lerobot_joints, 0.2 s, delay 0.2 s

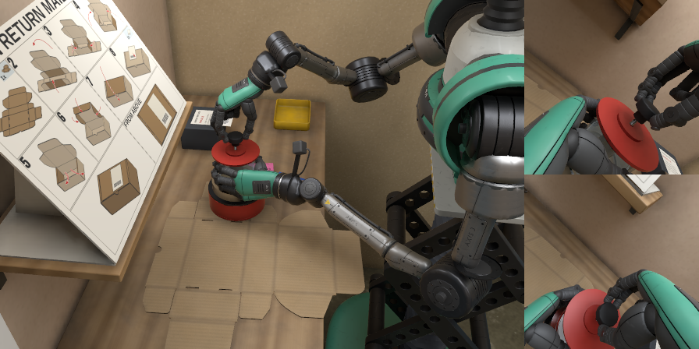R joints 43 17 -41 109 23 -93 32, 498 -18 205, 0 1 -100, 96 29 0, 29, tips 15 25 124, 24 69 126, 6 69 125, -10 40 62, -21 40 56. L joints -1 12 -33 105 -45 -23 135, 498 -17 127, 57 -80 -20, -81 -58 -1, 85, tips 16 4 125, 22 -96 126, 4 -97 125, -11 -96 122, -27 -93 108. Torso joints 319. Base. Camera 238 883 839, 17 -76 -62, -98 -22 0
{"right_j1.pos": 43.0, "right_j2.pos": 17.1, "right_j3.pos": -41.2, "right_j4.pos": 108.7, "right_j5.pos": 23.0, "right_j6.pos": -92.6, "right_j7.pos": 31.9, "right_grip.pos": 30, "right_thumb_x.pos": 14.8, "right_thumb_y.pos": 25.1, "right_thumb_z.pos": 124.4, "right_index_x.pos": 24.0, "right_index_y.pos": 69.1, "right_index_z.pos": 125.7, "right_middle_x.pos": 6.2, "right_middle_y.pos": 69.0, "right_middle_z.pos": 125.3, "right_ring_x.pos": -9.6, "right_ring_y.pos": 40.3, "right_ring_z.pos": 62.3, "right_little_x.pos": -20.7, "right_little_y.pos": 39.7, "right_little_z.pos": 55.8, "left_j1.pos": -1.2, "left_j2.pos": 11.8, "left_j3.pos": -33.1, "left_j4.pos": 105.4, "left_j5.pos": -44.7, "left_j6.pos": -22.9, "left_j7.pos": 135.2, "left_grip.pos": 89, "left_thumb_x.pos": 16.1, "left_thumb_y.pos": 3.9, "left_thumb_z.pos": 124.8, "left_index_x.pos": 21.6, "left_index_y.pos": -96.4, "left_index_z.pos": 125.6, "left_middle_x.pos": 4.3, "left_middle_y.pos": -96.7, "left_middle_z.pos": 125.4, "left_ring_x.pos": -11.5, "left_ring_y.pos": -95.9, "left_ring_z.pos": 121.9, "left_little_x.pos": -27.3, "left_little_y.pos": -93.3, "left_little_z.pos": 107.7, "t1.pos": 318.9, "forward.pos": 0.0, "left.pos": 0.0, "turn_left.pos": 0.0}

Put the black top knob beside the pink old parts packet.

{"right_j1.pos": 44.8, "right_j2.pos": 16.4, "right_j3.pos": -40.4, "right_j4.pos": 108.8, "right_j5.pos": 24.0, "right_j6.pos": -94.7, "right_j7.pos": 31.7, "right_grip.pos": 14, "right_thumb_x.pos": 15.8, "right_thumb_y.pos": 37.0, "right_thumb_z.pos": 121.4, "right_index_x.pos": 23.0, "right_index_y.pos": 62.7, "right_index_z.pos": 124.2, "right_middle_x.pos": 6.2, "right_middle_y.pos": 64.2, "right_middle_z.pos": 124.1, "right_ring_x.pos": -9.5, "right_ring_y.pos": 40.8, "right_ring_z.pos": 57.9, "right_little_x.pos": -20.7, "right_little_y.pos": 39.8, "right_little_z.pos": 53.1, "left_j1.pos": -1.3, "left_j2.pos": 11.9, "left_j3.pos": -33.1, "left_j4.pos": 105.0, "left_j5.pos": -44.7, "left_j6.pos": -22.8, "left_j7.pos": 135.3, "left_grip.pos": 73, "left_thumb_x.pos": 12.1, "left_thumb_y.pos": -10.1, "left_thumb_z.pos": 126.6, "left_index_x.pos": 20.8, "left_index_y.pos": -87.0, "left_index_z.pos": 127.4, "left_middle_x.pos": 3.6, "left_middle_y.pos": -91.8, "left_middle_z.pos": 125.1, "left_ring_x.pos": -11.4, "left_ring_y.pos": -93.8, "left_ring_z.pos": 122.1, "left_little_x.pos": -27.2, "left_little_y.pos": -93.3, "left_little_z.pos": 107.9, "t1.pos": 318.7, "forward.pos": 0.0, "left.pos": 0.1, "turn_left.pos": 0.0}
